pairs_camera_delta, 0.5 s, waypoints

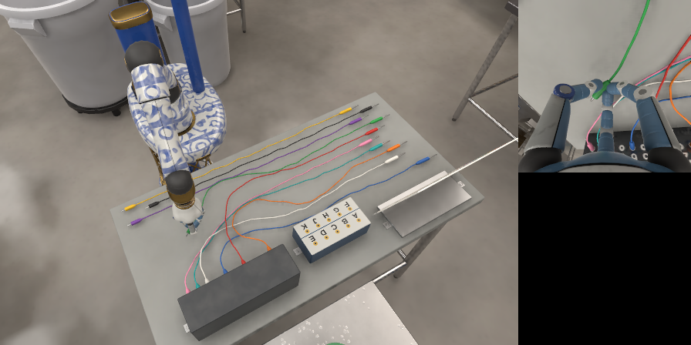R -216 171 1194, -1 59 81, 96 22 -15, 6, tips 0 -12 146, 6 9 143, -5 9 143. Base. Camera 2007, -4 -56 -83

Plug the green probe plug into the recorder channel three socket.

position x=+110 y=+31 z=-26 rotation rx=-5.9 ry=-15.4 rz=-25.7 grip=+9 thumb thumb_x=+0 thumb_y=+24 thumb_z=-14 index index_x=-21 index_y=-18 index_z=-19 middle middle_x=+20 middle_y=-17 middle_z=-18 | base forward=+0 left=+0 turn_left=+0.0
